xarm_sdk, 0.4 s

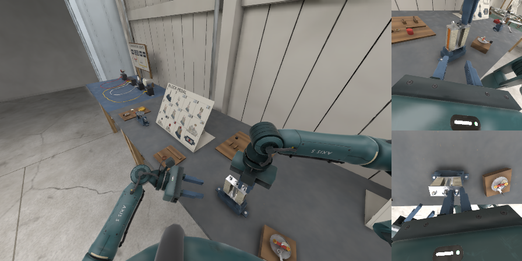R 320 -204 141, 0 0 -100, -69 -73 0, 15. L 359 -62 94, -17 -93 -34, -98 19 -3, 40. Base. Camera 115 -12 546, 79 -11 -60, -14 -99 0
right.set_servo_cartesian([319.7, -203.6, 140.9, 179.9, 0.1, -43.3])
right.set_gripper_position(117)
left.set_servo_cartesian([359.2, -62.1, 93.9, -175.7, -70.2, -105.2])
left.set_gripper_position(310)
base.move(0.0, 0.0, 0.0)

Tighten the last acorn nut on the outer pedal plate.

right.set_servo_cartesian([319.7, -203.7, 141.0, 179.9, 0.1, 9.0])
left.set_servo_cartesian([359.0, -61.9, 93.9, -175.8, -70.2, -105.1])
